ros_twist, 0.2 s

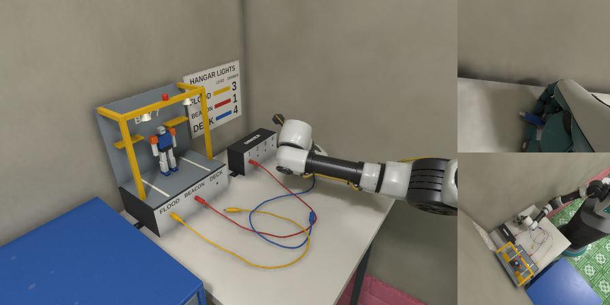R 374 -664 -4, 22 -23 -95, -71 -70 0, 12, tips 17 28 106, 18 66 108, 7 44 74, -10 40 66, -21 39 59. Base. Camera 326 123 497, 31 -82 -48, -94 -32 -7

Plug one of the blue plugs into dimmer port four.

twist: {linear: {x: 0.000, y: 0.000, z: 0.000}, angular: {x: 0.04, y: -0.03, z: 0.04}}
gripper: {position: 0.006}
thumb: {thumb_x: 0.000, thumb_y: 0.000, thumb_z: 0.000}
index: {index_x: 0.000, index_y: -0.006, index_z: 0.000}
middle: {middle_x: 0.000, middle_y: 0.000, middle_z: 0.000}
ring: {ring_x: 0.000, ring_y: 0.000, ring_z: 0.000}
little: {little_x: 0.000, little_y: 0.000, little_z: 0.000}
cmd_vel: {linear: {x: 0.000, y: 0.000}, angular: {z: 0.00}}
